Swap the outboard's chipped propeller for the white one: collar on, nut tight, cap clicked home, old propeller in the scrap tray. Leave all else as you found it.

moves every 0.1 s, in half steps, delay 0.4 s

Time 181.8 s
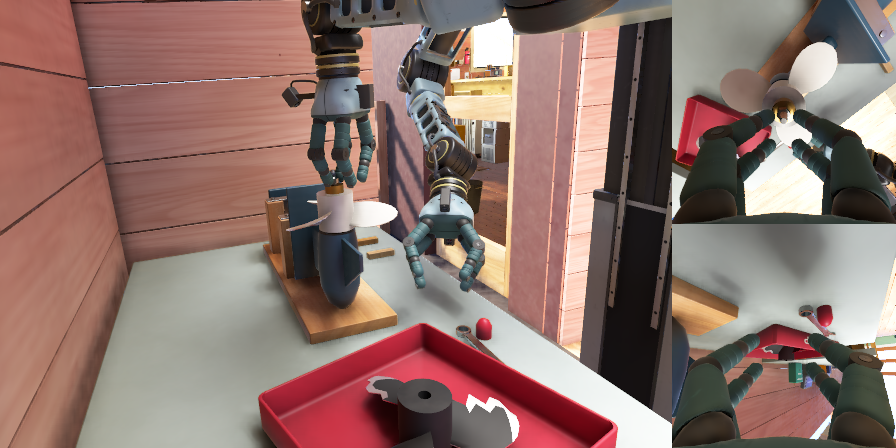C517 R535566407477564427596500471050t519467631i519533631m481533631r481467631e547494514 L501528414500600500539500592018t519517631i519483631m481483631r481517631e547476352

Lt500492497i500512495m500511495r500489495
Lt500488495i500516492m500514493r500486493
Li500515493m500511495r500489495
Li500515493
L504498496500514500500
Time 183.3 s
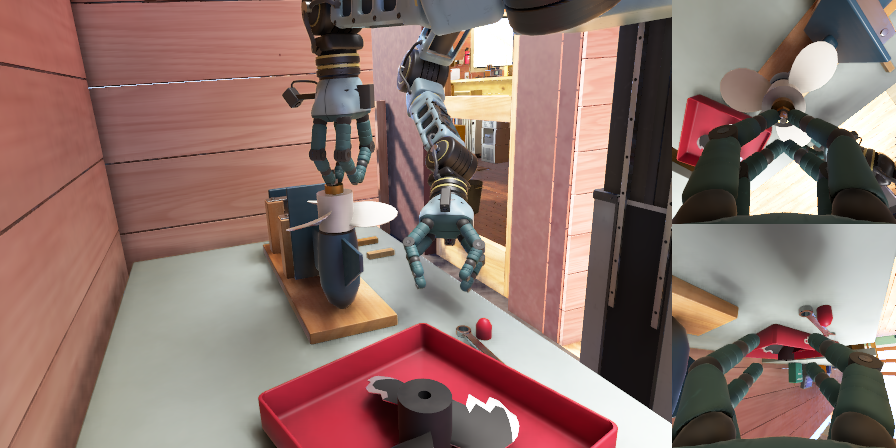C517 R535566407477564427596500471050t519467631i519533631m481533631r481467631e547494514 L501528413500600500557500582007t519511631i519487631m481494628r481506628e546475352

L478502502500650500500
L478502508500648500500e487474519
L481502511500648500500e488474523
L485502517500650500500e488476527
L487502521500650500500e490480531
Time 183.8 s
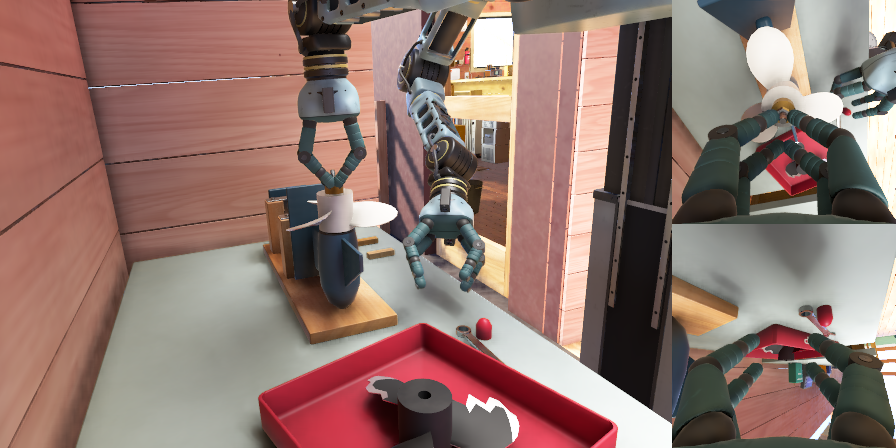C517 R535566407477564427596500471050t519467631i519533631m481533631r481467631e547494514 L497528410500600500600500493007t519511631i519487630m481494628r481506628e544470350

L494502525500650500500e492484531
L498502526502650502500e492488529
L504502526502650502500e494490525
L508502526502650500500e497492520
L514502525500648500500e499492516
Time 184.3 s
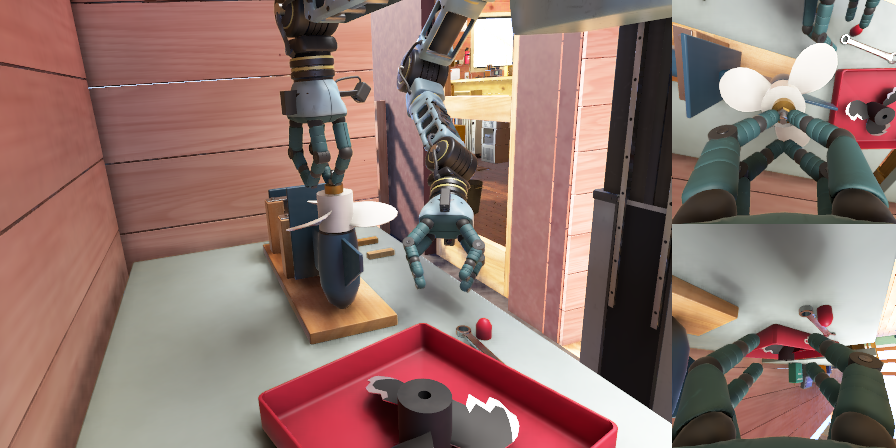C517 R535566407477564427596500471050t519467631i519533631m481533631r481467631e547494514 L492528413501600500545499411007t519511631i519487630m481494628r481506628e542465355

L518502523500648500500e499492512
L523502518502650502500e498494502
L527502514502650500500e498496500
L529504510502650500500e500498494
L530504504500648500500e499496490
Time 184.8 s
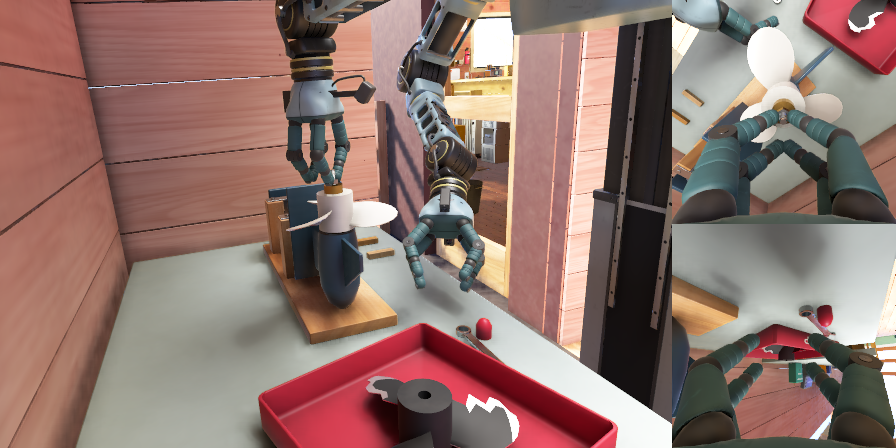C517 R535566407477564427596500471050t519467631i519533631m481533631r481467631e547494514 L492528418501600500446500416007t518511631i519488630m481494628r481506628e541462359

L528504500502634500500e499494486
L524504496502612500500i500515494
L518500495502578500500t500495498i500507497m500504498r500496498
L512498495t500501500i500499500m500499500r500501500
L506496498500504498500t500502500i500497500m500498500r500502500
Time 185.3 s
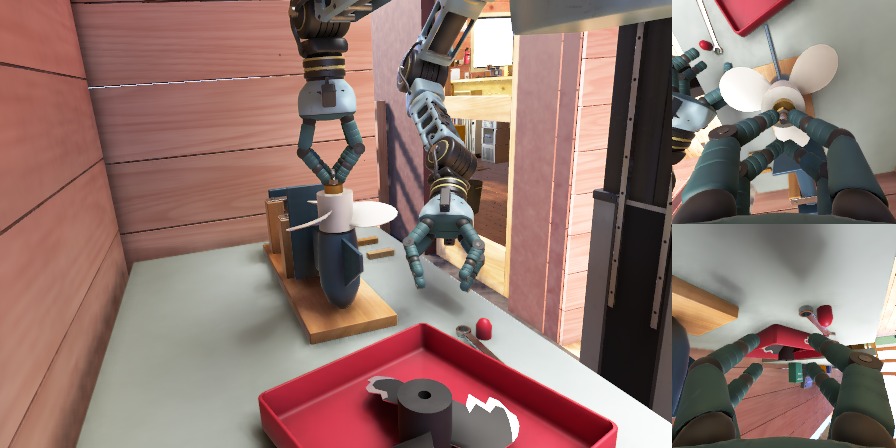C517 R535566407477564427596500471050t519467631i519533631m481533631r481467631e547494514 L497528420500600499400500504007t519511631i519488630m481494628r481506628e540461359

L500498500500470498500t500504500i500496500m500496500r500504500
L494498502500430500500
L486498503500396500500i500499500
L482498501500370500500t500501500m500496501r500504501
L480500495500358500500t500501500i500500501m500495501r500505501e501506514
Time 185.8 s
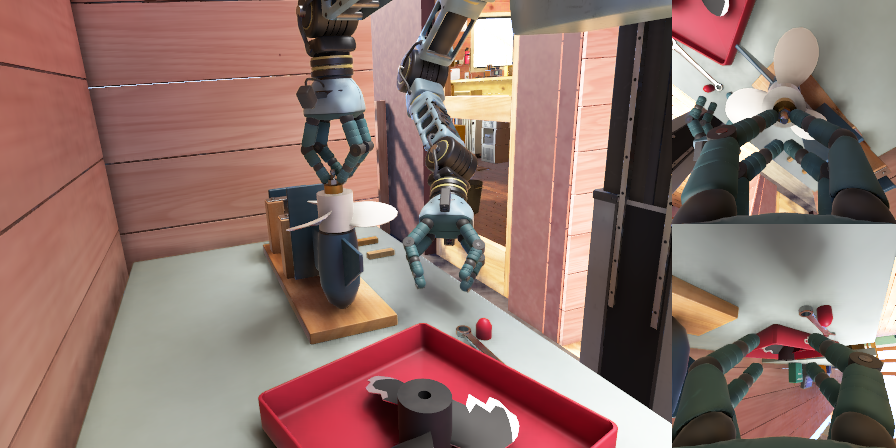C517 R535566407477564427596500471050t519467631i519533631m481533631r481467631e547494514 L499528420500600500409500542012t519514631i519486630m481492629r481508629e540460356

L479500491500354500500t500501500i500499500m500495502r500506502e501504510
L481500485500352500500i500499500e500502504
L485498481500352500500i500499500m500497501
L488498479498350500500
L494498476498350500500
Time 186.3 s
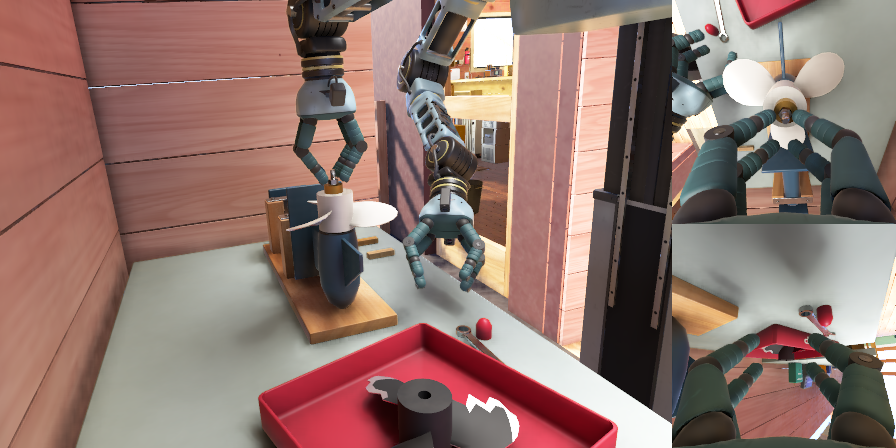C517 R535566407477564427596500471050t519467631i519533631m481533631r481467631e547494514 L495528420501600500406501467016t519516631i519484631m481487629r481513629e540461359

L498500474498352500500r500501500
L504500474500352502500e502510478
L508500473500352502500
L514498477500350500500
L517498479500350500500
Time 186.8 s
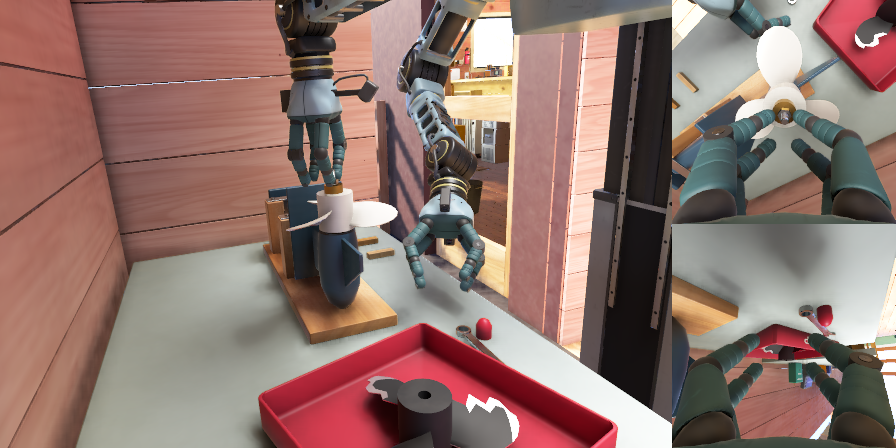C517 R535566407477564427596500471050t519467631i519533631m481533631r481467631e547494514 L492528416501600500481500402018t519517631i519483631m481483631r481516631e541462359

L521498482500350500500
L523500486500352500500e509518479
L527500492500352500500
L528498496500352500500
L528498502500350500500
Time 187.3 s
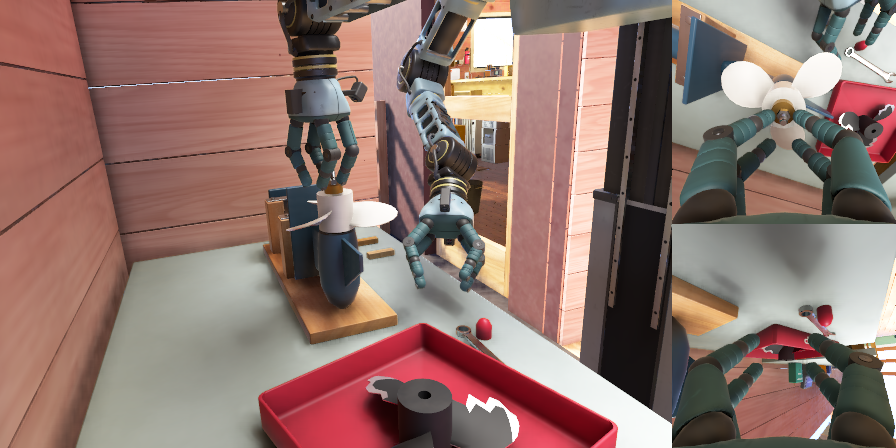C517 R535566407477564427596500471050t519467631i519533631m481533631r481467631e547494514 L494528412500600500574500433018t519517631i519483631m481483631r481517631e542465353

L526500504500350500500
L523500510500350500500e510524505
L519500515500350500500
L517498519500352500500
L514498521500352500500t500499500
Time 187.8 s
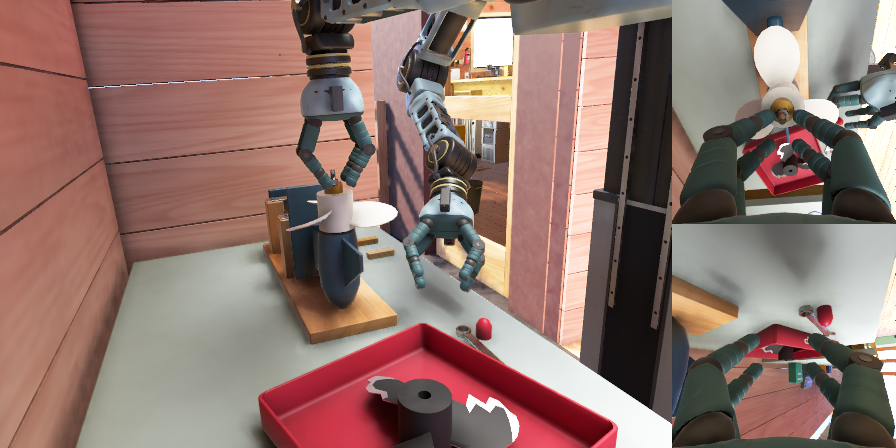C517 R535566407477564427596500471050t519467631i519533631m481533631r481467631e547494514 L498527411500600500598500520018t519517631i519483631m481483631r481517631e544470350

L507498520500366500500t500496500i500504500m500504500r500496500
L503500518500388500500e504516526
L503500510500422500500t500496500i500504500m500504500r500496500
L502498506500456500500t500496500i500504500m500504500r500496500
Lt500498500i500501500m500502500r500498500
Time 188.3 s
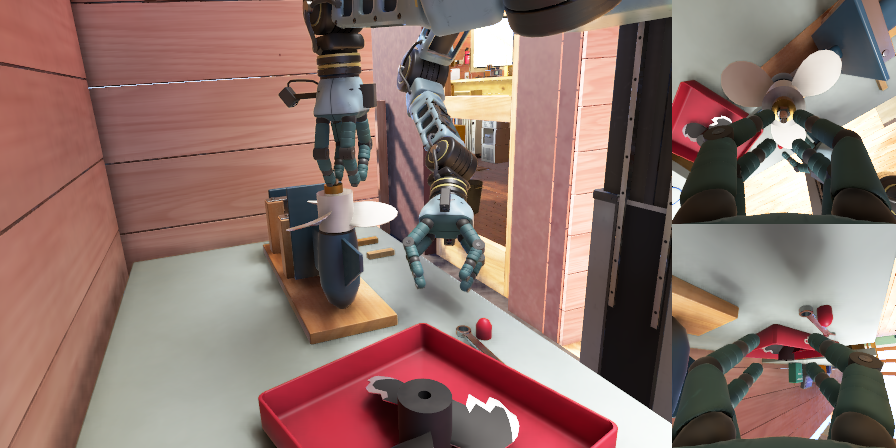C517 R535566407477564427596500471050t519467631i519533631m481533631r481467631e547494514 L502527414500600500523500597017t519516631i519483631m481483631r481517631e547476352

Lt500497498i500506497m500505498r500495498
Lt500493496i500512494m500510495r500490495
Lt500490496i500516493m500513494r500487494
L502500498500504500500t500493497i500511496m500507497r500493497
L504500494500524500500t500497499i500505499m500501500r500499500
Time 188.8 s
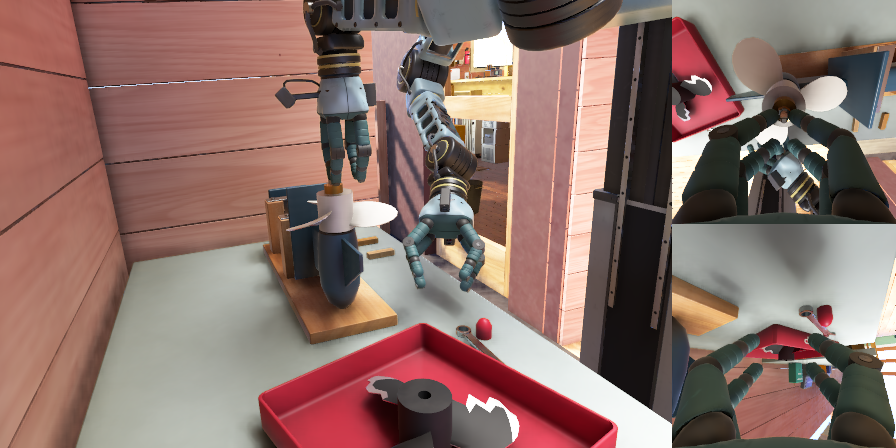C517 R535566407477564427596500471050t519467631i519533631m481533631r481467631e547494514 L502527416500600500480500598010t519512631i519486631m481489631r481512631e547478355

L503502490500552500500
L503504484500590500500m500501500
L501504480500620500500i500505498
L496506476500638500500e490474477
L492506476500646500500e488470479
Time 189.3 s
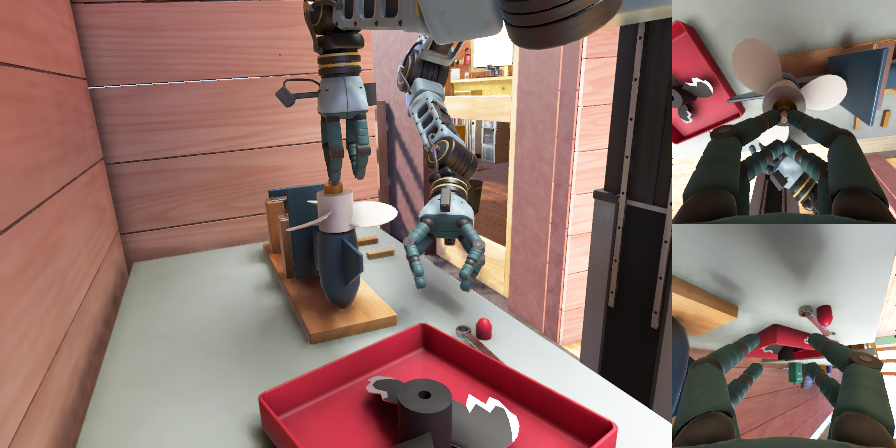C517 R535566407477564427596500471050t519467631i519533631m481533631r481467631e547494514 L502527416500600500486500599005t519510630i519489630m481493628r481507629e547478355

L487506481500650500500e487468485
L483504483500650498500
L479504487500652498500
L477504494500652498500
L478504500500652500500
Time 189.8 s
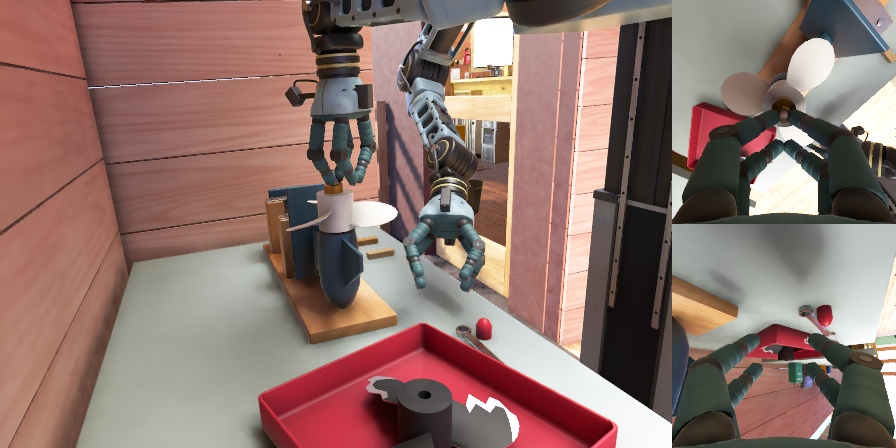C517 R535566407477564427596500471050t519467631i519533631m481533631r481467631e547494514 L501528412499600500564500577006t519511630i519488630m481493629r481507629e546474351

L478504504500650500500
L481504509500650500500e487476521
L483504513500650500500e488476525
L487504519500652500500e488476529
L491504521500652500500
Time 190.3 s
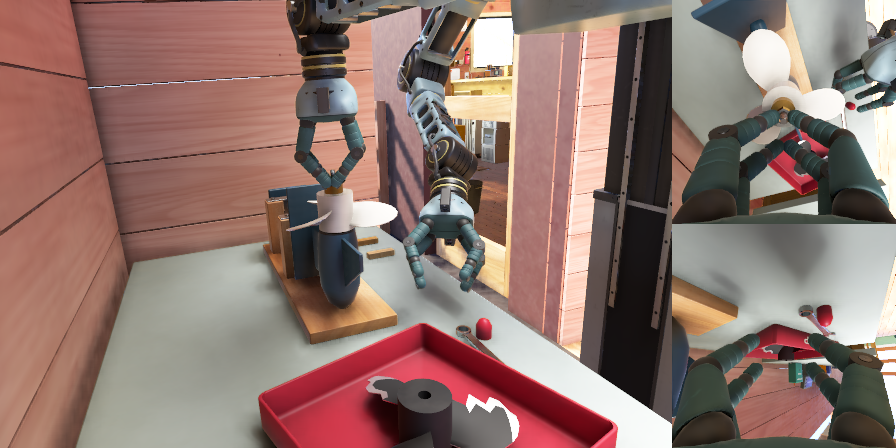C517 R535566407477564427596500471050t519467631i519533631m481533631r481467631e547494514 L496528410500600500599500484007t519511630i519488630m481493629r481507629e544469350

L496504524500652500500
L500504526500650500500
L506504526500650502500
L512504523500650502500
L516502521502652502500e495490512
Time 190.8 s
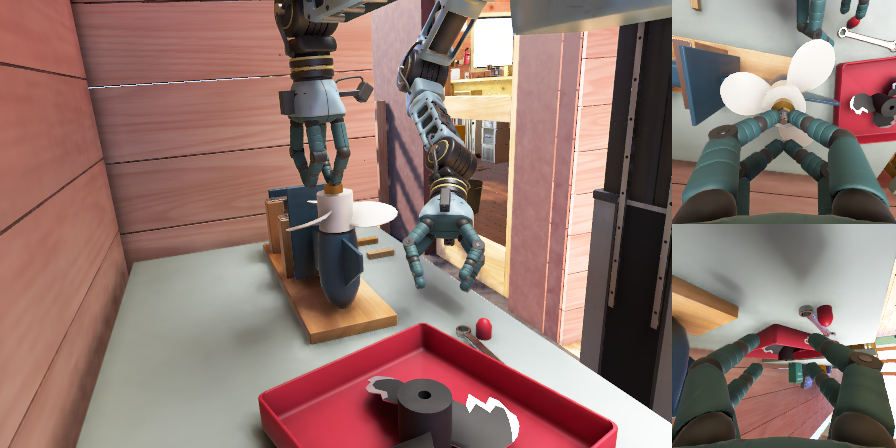C517 R535566407477564427596500471050t519467631i519533631m481533631r481467631e547494514 L492528413500600500536500407007t519511630i519488630m481493629r481507629e541464355

L519502519502652500500e497488508
L523504516500652500500
L527504512500650500500
L529504506502650500500
L528504500502646500500
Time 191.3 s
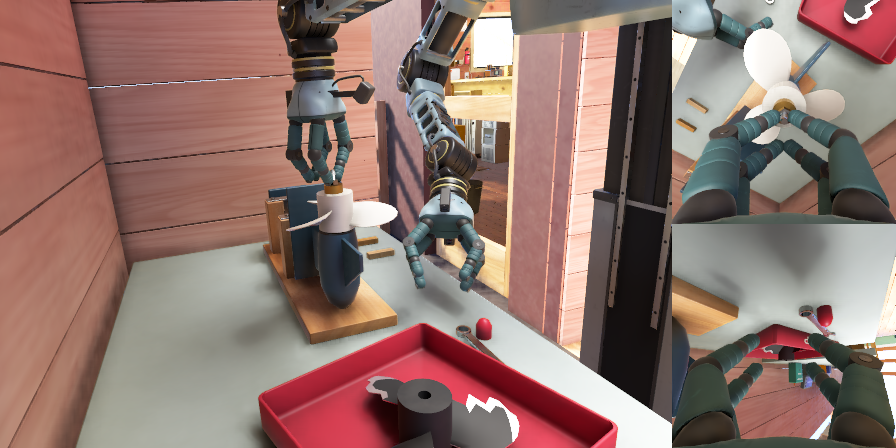C517 R535566407477564427596500471050t519467631i519533631m481533631r481467631e547494514 L493528418500600500438500421006t519512630i519489630m481493629r481507629e541462359

L524504496502626500500
L520504495502598500500e499492484
L514504495500562500500
hold
hold
